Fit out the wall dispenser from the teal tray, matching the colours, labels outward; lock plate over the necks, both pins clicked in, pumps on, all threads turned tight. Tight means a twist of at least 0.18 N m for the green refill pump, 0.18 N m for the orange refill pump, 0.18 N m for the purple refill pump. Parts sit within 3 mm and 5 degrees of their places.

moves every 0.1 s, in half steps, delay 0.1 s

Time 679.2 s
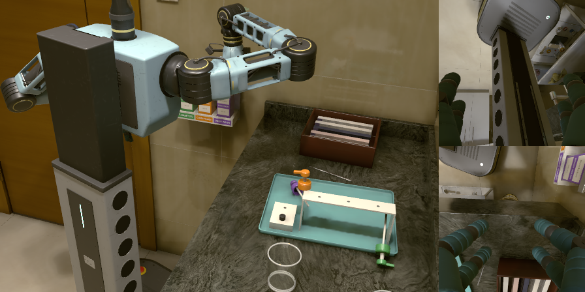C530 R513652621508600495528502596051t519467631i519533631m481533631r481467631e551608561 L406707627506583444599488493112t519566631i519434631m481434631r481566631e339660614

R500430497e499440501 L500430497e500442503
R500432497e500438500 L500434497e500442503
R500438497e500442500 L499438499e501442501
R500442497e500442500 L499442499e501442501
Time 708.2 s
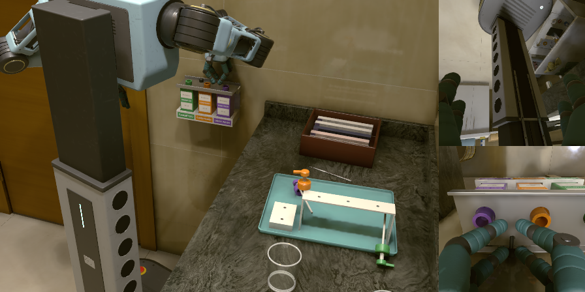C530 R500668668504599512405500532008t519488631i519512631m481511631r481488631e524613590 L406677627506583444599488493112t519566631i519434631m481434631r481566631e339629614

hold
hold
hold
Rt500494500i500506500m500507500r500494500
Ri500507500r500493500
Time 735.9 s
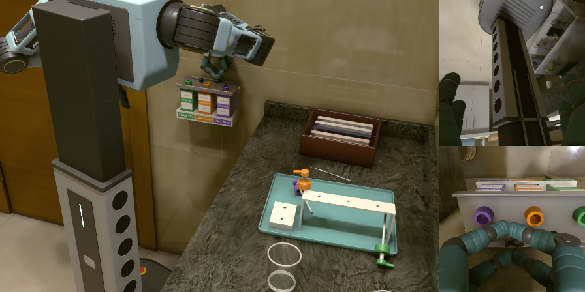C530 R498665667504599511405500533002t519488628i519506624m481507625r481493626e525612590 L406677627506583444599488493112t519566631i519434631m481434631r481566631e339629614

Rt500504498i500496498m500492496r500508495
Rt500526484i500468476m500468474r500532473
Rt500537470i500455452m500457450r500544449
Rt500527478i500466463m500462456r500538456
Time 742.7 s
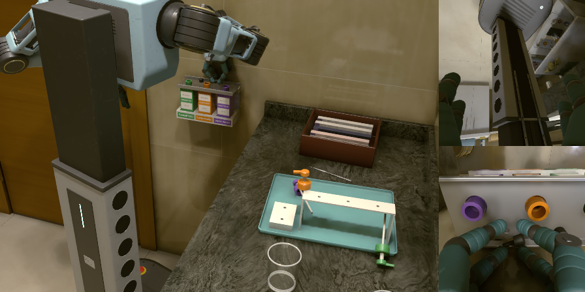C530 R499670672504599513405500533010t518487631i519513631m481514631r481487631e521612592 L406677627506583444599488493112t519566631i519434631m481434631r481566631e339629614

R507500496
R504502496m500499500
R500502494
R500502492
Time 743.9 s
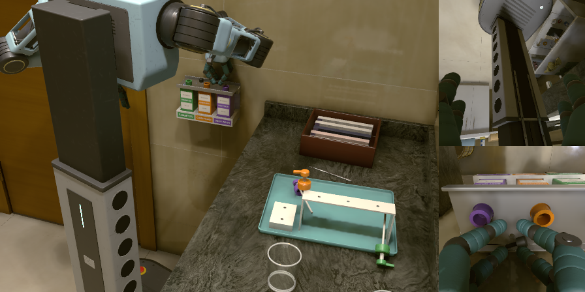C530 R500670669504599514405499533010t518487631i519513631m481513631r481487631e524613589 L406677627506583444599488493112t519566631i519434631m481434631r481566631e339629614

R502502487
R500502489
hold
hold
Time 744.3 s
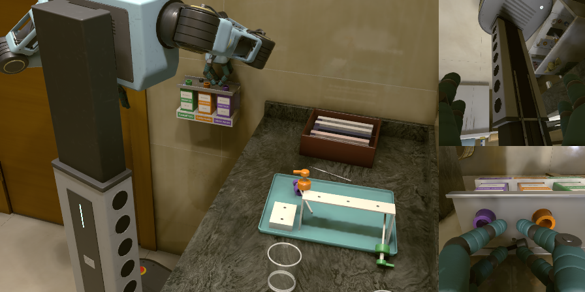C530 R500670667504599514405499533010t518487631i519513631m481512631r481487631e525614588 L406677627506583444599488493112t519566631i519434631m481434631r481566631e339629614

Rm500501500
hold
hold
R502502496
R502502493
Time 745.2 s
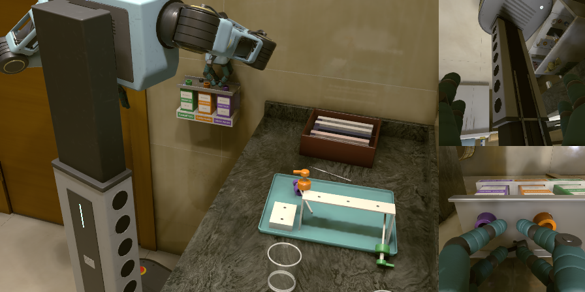C530 R500671666504599514405499533010t518487631i519513631m481512630r481487631e526614587 L406677627506583444599488493112t519566631i519434631m481434631r481566631e339629614

R500500494
R502496496
R501494499
R500490503m500502501
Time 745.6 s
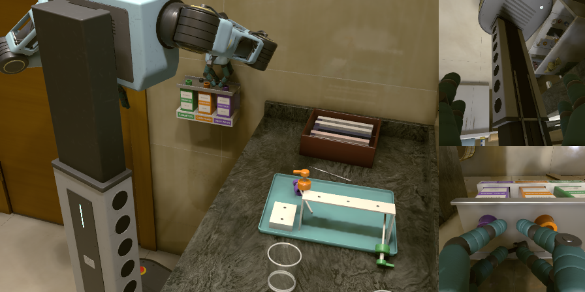C530 R500670666504599513405500533010t518487631i519513631m481513631r481487631e527614587 L406677627506583444599488493112t519566631i519434631m481434631r481566631e339629614

R496492507499496499500
R491494514499490499500m500499500
R489496518497488500500m500499500
R489498524497486500500
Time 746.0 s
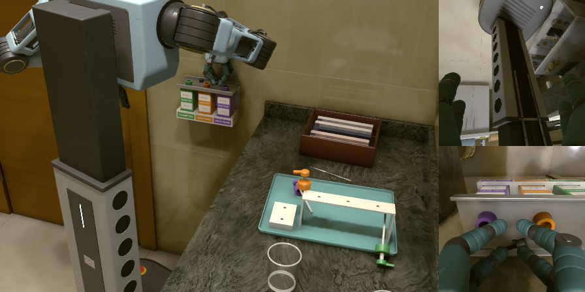C530 R500670667504599513405500530010t518487631i519513631m481514631r481487631e525613589 L406677627506583444599488493112t519566631i519434631m481434631r481566631e339629614

R489498524499486501500
R488498522500486500500
R492498515500488500500
hold
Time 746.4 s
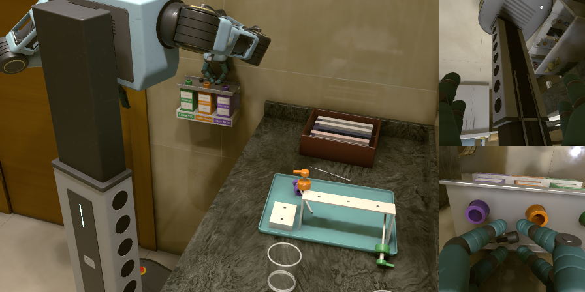C530 R498670672503599512403500522010t518487631i519513631m481513631r481487631e521612593 L406677627506583444599488493112t519566631i519434631m481434631r481566631e339629614

hold
hold
hold
hold
Rt500505500i500496500m500494500r500505500
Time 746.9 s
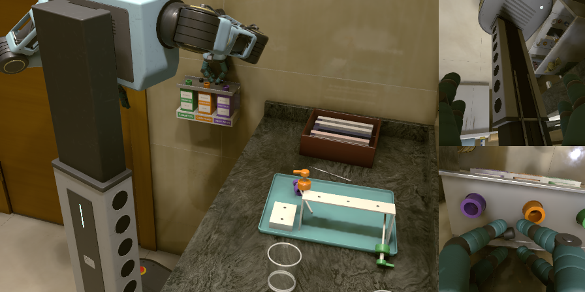C530 R497670672503599512402500521010t518487631i519513631m481513631r481487631e521612593 L406677627506583444599488493112t519566631i519434631m481434631r481566631e339629614

hold
Rt500505500i500496500m500494500r500505500
Rt500505500i500495500m500494500r500505500
Rt500504500r500504500
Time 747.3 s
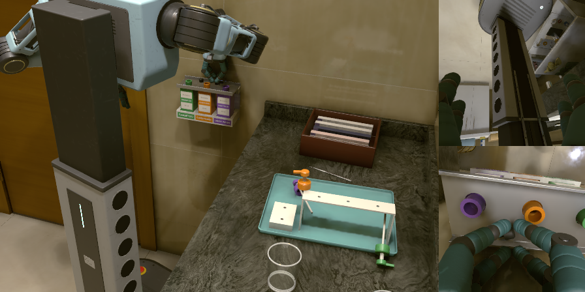C530 R497670672503599512402500521000t518493631i519508631m481507632r481492631e521612593 L406677627506583444599488493112t519566631i519434631m481434631r481566631e339629614

Rt500501500m500498499r500502500
R500502497t500504498i500494497m500492496r500507497
R502504496i500494497
R503508494501498499500m500493497
R506510495i500495498
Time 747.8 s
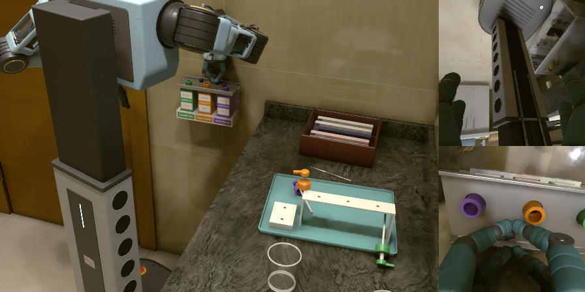C530 R498670672503599512402500520000t518494631i519507631m481506631r481493631e521612593 L406677627506583444599488493112t519566631i519434631m481434631r481566631e339629614

R504510496
R504508496500498500500t500503499
R502508496
R502508496501498501500m500494498r500505498
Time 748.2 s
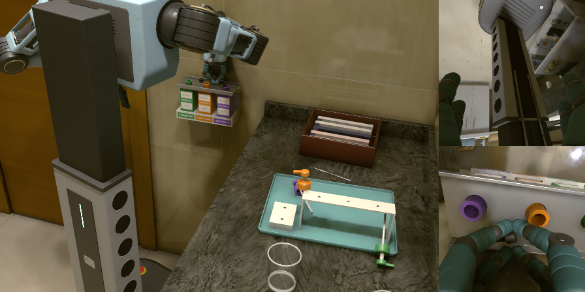C530 R498672672503599512402501519000t518494631i519507631m481506631r481493631e521612592 L406677627506583444599488493112t519566631i519434631m481434631r481566631e339629614

R500506494500496500500i500496498
R500504494499496501500
R500502494496494501500
R499502493493492501500m500495497
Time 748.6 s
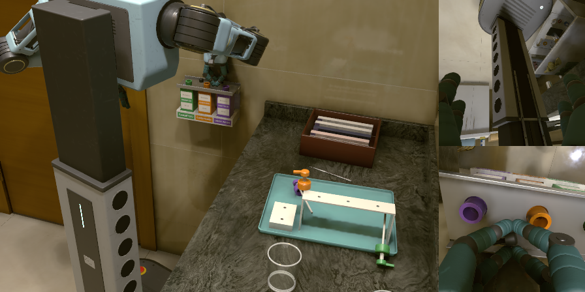C530 R498673671503599512402500518000t518494631i519507631m481506632r481493631e521613592 L406677627506583444599488493112t519566631i519434631m481434631r481566631e339629614

R499500493493490501500
R500500492494488500500
R500500492496488501500t500502498
R500500492496488501500t500502499
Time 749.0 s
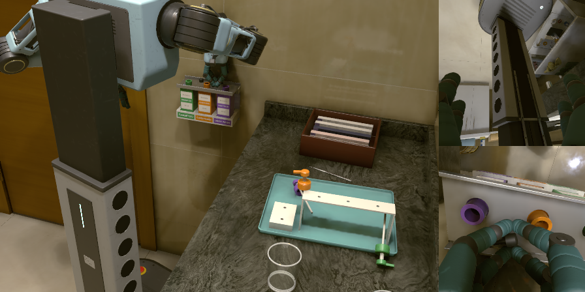C530 R498673671501600508401500512000t518495631i519507631m481506631r481493631e520612593 L406677627506583444599488493112t519566631i519434631m481434631r481566631e339629614

R500500492496486501500r500504498
R499500490497484500500
R499500490497482500500m500495498
R500500489497482500500
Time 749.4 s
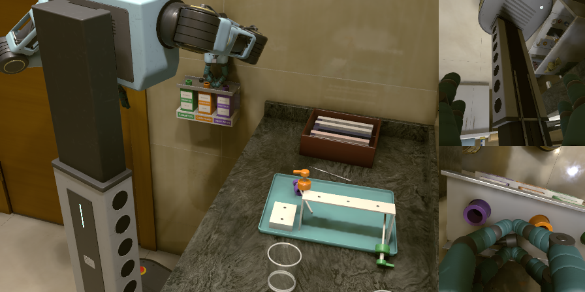C530 R498673669500600506400500504000t518494631i519507631m481506631r481493631e520612593 L406677627506583444599488493112t519566631i519434631m481434631r481566631e339629614

R502498490497480500500m500496498r500504498
R502498490497480500500
R500498492497478500500t500503499i500495498m500494497r500505497
R500500492497478500500t500504498i500494497m500493497r500507497
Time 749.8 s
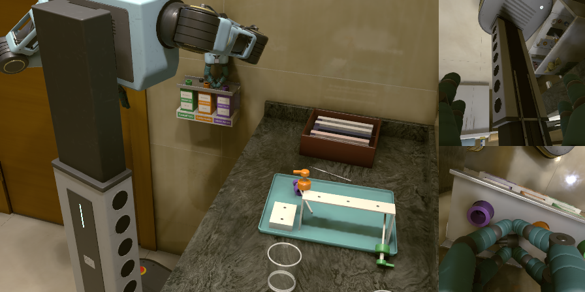C530 R498673668500600505400500493000t518494631i519507631m481506631r481493631e521612593 L406677627506583444599488493112t519566631i519434631m481434631r481566631e339629614

R500500492497478500500
R500500492497480500500m500493497
R500498492499480499500i500494498
R500498492500482500500t500504499m500492497r500507497
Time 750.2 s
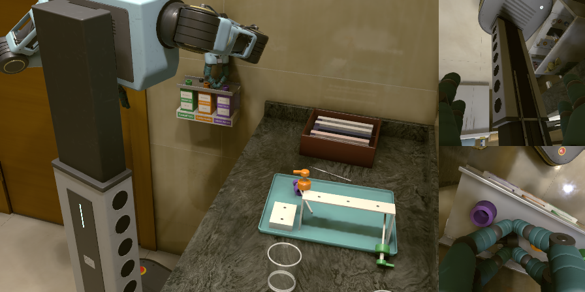C530 R498673668500600503401500483000t518495630i519507630m481506631r481493631e521611593 L406677627506583444599488493112t519566631i519434631m481434631r481566631e339629614

R500498492500482500500t500503499i500496499m500494498r500505498
R502500493500484500500
R500500494500488500500m500495498
Rt500502499
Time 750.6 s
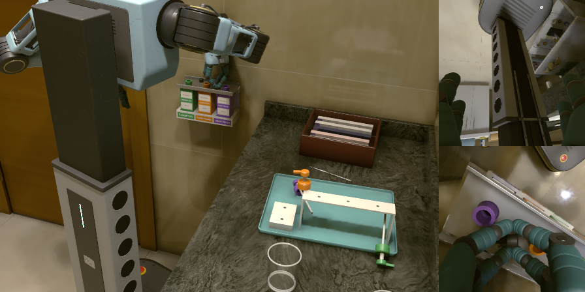C530 R498673667500600503404500473000t518495631i519507631m481506631r481493631e522611592 L406677627506583444599488493112t519566631i519434631m481434631r481566631e339629614

hold
Rr500505498
Ri500496498
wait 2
R501496499r500504498
R501494499m500496498
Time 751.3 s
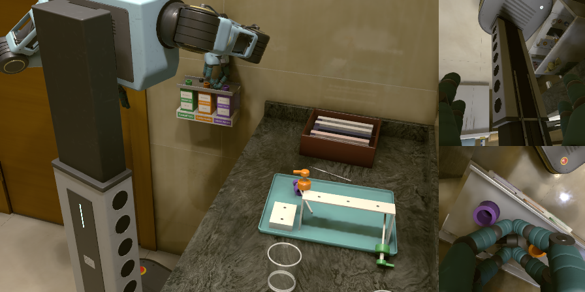C530 R498673667499600503404500472000t518494631i519507631m481506631r481493631e522611592 L406677627506583444599488493112t519566631i519434631m481434631r481566631e339629614

R501488499
R500484497
R499478493
R499476490
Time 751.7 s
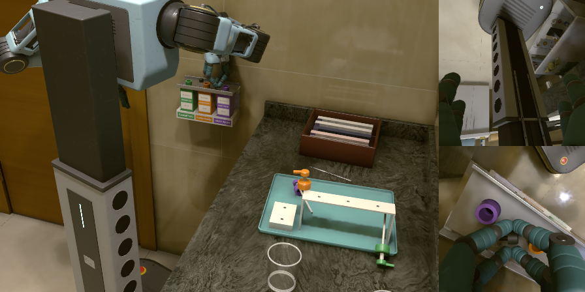C530 R498671667499600503404500472000t518494631i519507631m481506631r481493631e522611592 L406677627506583444599488493112t519566631i519434631m481434631r481566631e339629614

R499480490t500502499m500496498
Rr500504498
hold
hold
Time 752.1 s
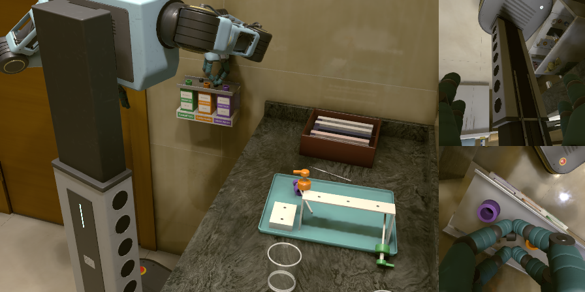C530 R498669666499600503404500472000t518494631i519507630m481506631r481493631e523610592 L406677627506583444599488493112t519566631i519434631m481434631r481566631e339629614

Ri500497498
hold
R500498497500498500500t500502499m500497498r500503498
R499496496499490496500t500498499i500501499m500501499r500499499
R497496494498482489500t500490500i500508500m500510500r500491500
R499494493496474484500t500486501i500513501m500515501r500486501
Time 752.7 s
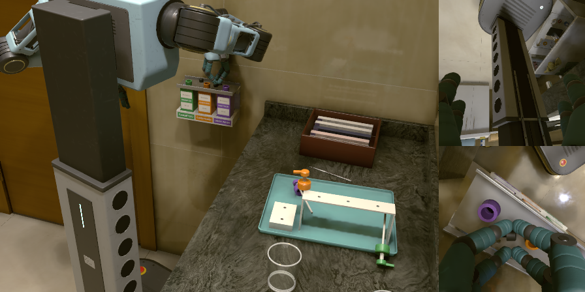C530 R498669666502600502406503467006t518489630i519511630m481510630r481489630e523610592 L406677627506583444599488493112t519566631i519434631m481434631r481566631e339629614

R497494491495470483500t500488501m500514501
R497492491494462479500i500507501
R496490490490454474500t500498500m500503500r500497500
R496490490488448470500r500500499
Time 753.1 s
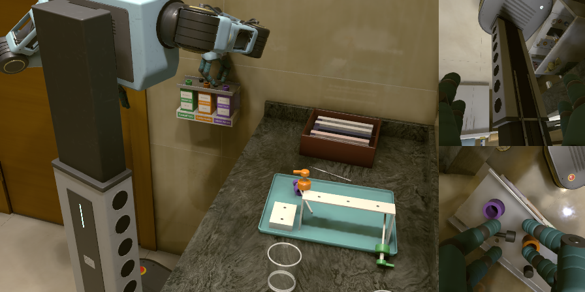C530 R498668665512599500413510451024t518480631i519520631m481521631r481479631e522607594 L406677627506583444599488493112t519566631i519434631m481434631r481566631e339629614

R496490490488444470500m500499500r500501500
R497492491487442468500t500501500
R499494496486442467500
R500494497486440467500i500499500
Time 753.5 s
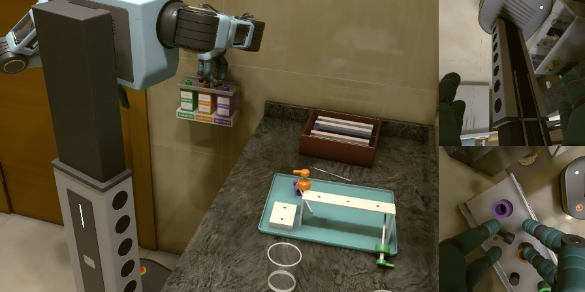C530 R497667664528596500435519427023t518480631i519520631m481520631r481480631e518604597 L406677627506583444599488493112t519566631i519434631m481434631r481566631e339629614

R499494499484442466500m500499500r500501500
R500494500486442464500
R500496503484442463500
R501496504484444463500
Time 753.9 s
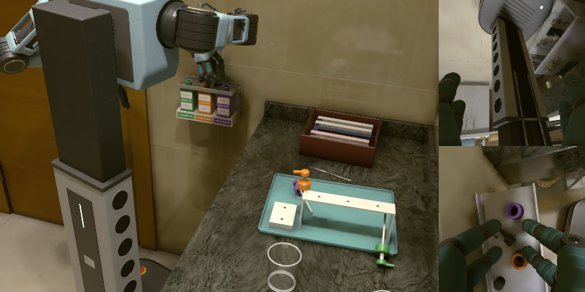C530 R498666665547588505469522407022t518481631i519519631m481519631r481481631e515602600 L406677627506583444599488493112t519566631i519434631m481434631r481566631e339629614

R501496504483444461500
R503496506483448461500
R501496504481450463500
R503494506481452463500
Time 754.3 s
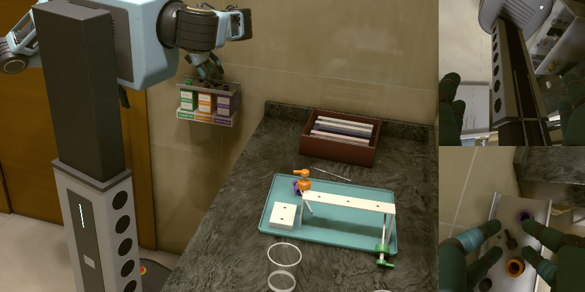C530 R498665666560579511496517401022t518481631i519519631m481519631r481481631e511600602 L406677627506583444599488493112t519566631i519434631m481434631r481566631e339629614

R501496504480454464500
R501498504484462468500
R500500503487470474500
R501502501489476480500
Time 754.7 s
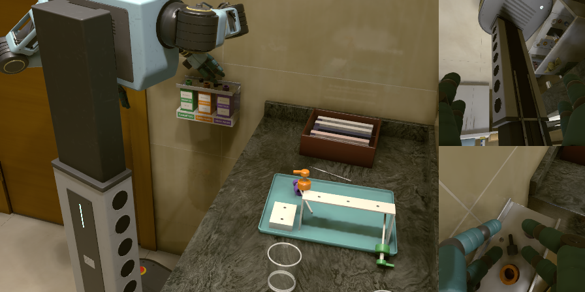C530 R499665667570569519520506402022t518481631i519519631m481519631r481481631e507598604 L406677627506583444599488493112t519566631i519434631m481434631r481566631e339629614

R501502501491480484500
R500502500495486489500
R501500499496492493500
hold
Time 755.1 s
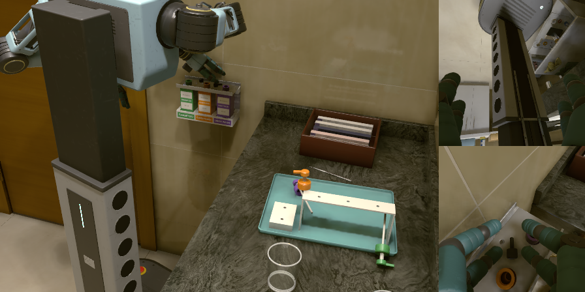C530 R499665668573564522529500404022t518481631i519519631m481519631r481481631e506598604 L406677627506583444599488493112t519566631i519434631m481434631r481566631e339629614

hold
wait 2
R500502497
R500506497
R500510497501498501500
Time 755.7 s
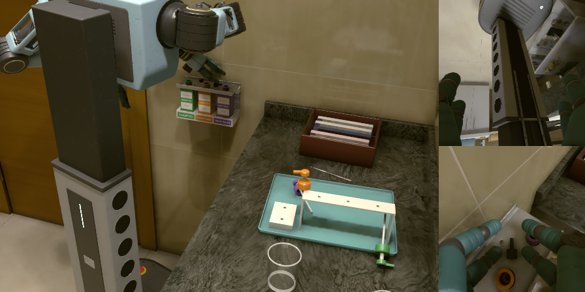C530 R499665668574564522529499404022t518481631i519519631m481519631r481481631e506598604 L406677627506583444599488493112t519566631i519434631m481434631r481566631e339629614

R500514497
R502514496
R502514496500498500500
R500512497
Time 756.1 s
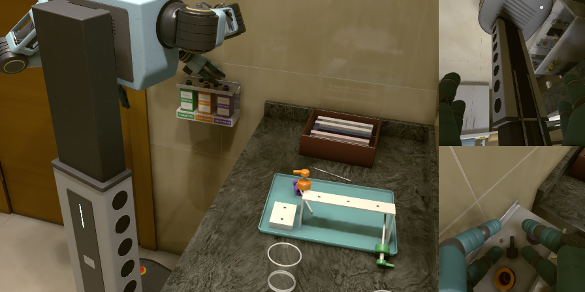C530 R499668668573564523530500405022t518481631i519519631m481519631r481481631e506599604 L406677627506583444599488493112t519566631i519434631m481434631r481566631e339629614

R500512497
R500512497
R500510497
R500508497
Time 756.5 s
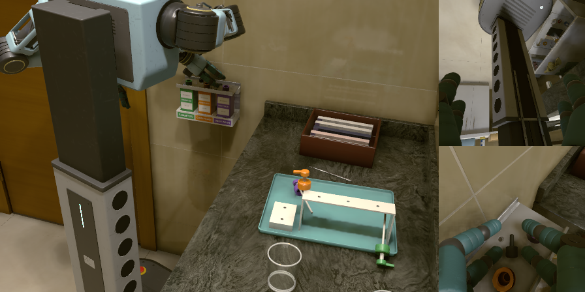C530 R499670668573564523531500405022t518481631i519519631m481519631r481481631e505600604 L406677627506583444599488493112t519566631i519434631m481434631r481566631e339629614

R500506497
R502504496
R500498497
hold
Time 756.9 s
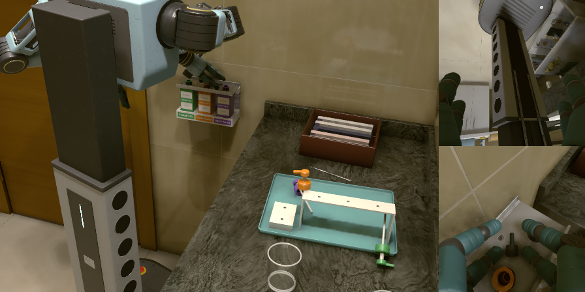C530 R499670668573564523531500405022t518481631i519519631m481519631r481481631e505601604 L406677627506583444599488493112t519566631i519434631m481434631r481566631e339629614

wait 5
R502498496
hold
hold
hold
Rt500505500i500495500m500492500r500508500
Rm500479493r500521493
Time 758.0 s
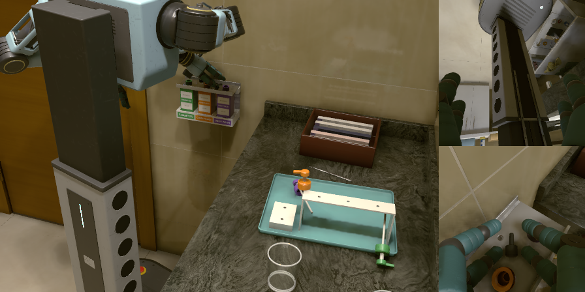C530 R499670668573564523531500405021t518482631i519518631m481518631r481482631e505601604 L406677627506583444599488493112t519566631i519434631m481434631r481566631e339629614

hold
Rt500502500m500478489r500522489
Rm500476488r500524488
Rr500523488
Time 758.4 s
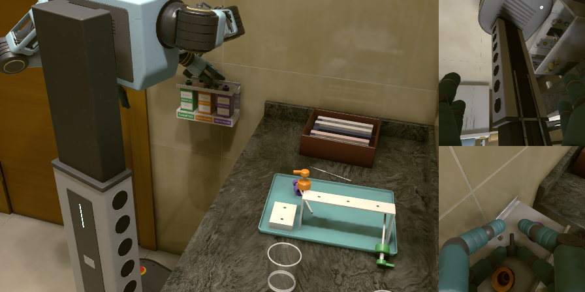C530 R499670668573564523531500405012t518486631i519514631m481513631r481487630e505601604 L406677627506583444599488493112t519566631i519434631m481434631r481566631e339629614

hold
hold
Rm500477488
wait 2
R500494497
R500490497
R500484497
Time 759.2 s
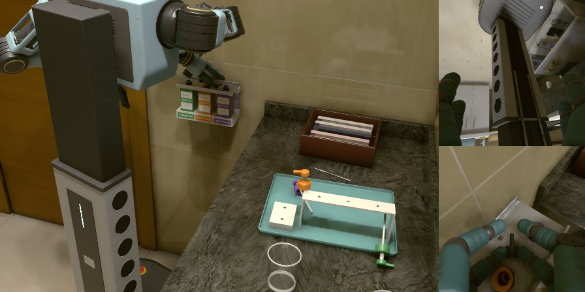C530 R499669668573564523531500405012t518486631i519514631m481513631r481487630e505600604 L406677627506583444599488493112t519566631i519434631m481434631r481566631e339629614

R500480497
R500478497
R500476497
R501478499
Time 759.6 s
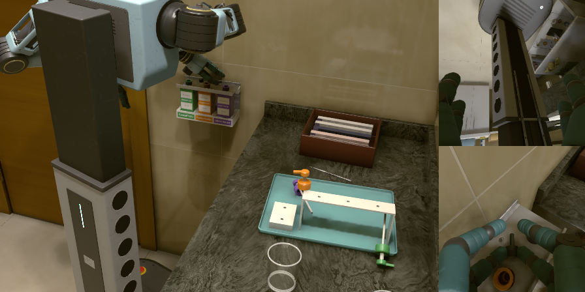C530 R499667668573564524531500405012t518486631i519514631m481513631r481487630e506599604 L406677627506583444599488493112t519566631i519434631m481434631r481566631e339629614

R502482496
R502488496
hold
hold
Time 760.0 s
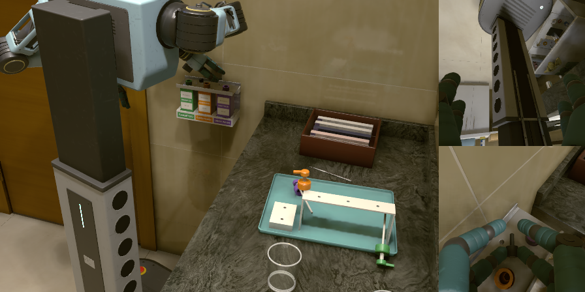C530 R499665668573564523531500405012t518486631i519514631m481513631r481487630e507597604 L406677627506583444599488493112t519566631i519434631m481434631r481566631e339629614

hold
hold
R500494494514512509500
R500488492526524519500
R500486489540536531500
